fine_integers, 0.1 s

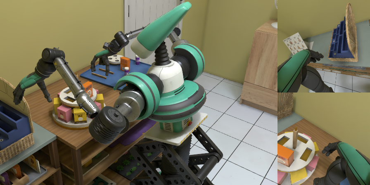R 466 8 983, -2 21 -98, 100 7 -1, 74, tips 14 3 124, 24 91 125, 7 91 125, -10 40 66, -21 40 59. L 359 490 1087, -1 0 -100, -81 -59 1, 96, tips 15 12 123, 21 -106 124, 4 -106 125, -13 -107 122, -28 -104 102. Base. Camera -585 1079 1753, 51 -69 -52, -80 -60 2
46621,757,98343,-20311,-21765,-2081,7350,1447,280,12425,2417,9136,12526,655,9124,12526,-982,4035,6579,-2130,3955,5949,35950,49034,108732,27933,-14272,-153,9600,1511,1201,12308,2107,-10568,12423,401,-10622,12529,-1250,-10690,12154,-2810,-10439,10221,0,0,0

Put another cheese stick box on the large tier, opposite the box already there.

48057,-4411,97388,-20681,-22151,-1350,7550,1455,162,12419,2413,9228,12511,651,9211,12524,-983,4026,6620,-2179,3965,5914,35938,49031,108746,27945,-14274,-161,9600,1511,1201,12308,2107,-10567,12423,401,-10621,12529,-1250,-10689,12154,-2811,-10439,10221,17,-2,1
